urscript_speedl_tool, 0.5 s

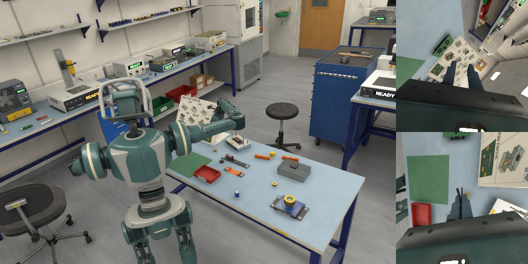R -8 938 1648, -39 92 6, 44 12 89, 3. L -455 893 1587, 33 38 86, -23 -85 46, 27. Base. Camera 1883, -6 50 87, 99 12 0

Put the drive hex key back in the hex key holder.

speedl(in_tool([0.193, -0.109, 0.095, 0.15, 0.50, 0.03]), a=5) # right
rq_move(254) # right
speedl(in_tool([-0.017, -0.048, 0.039, -0.09, 0.03, 0.05]), a=5) # left
rq_move(193) # left
set_base([0.000, 0.000, 0.000])
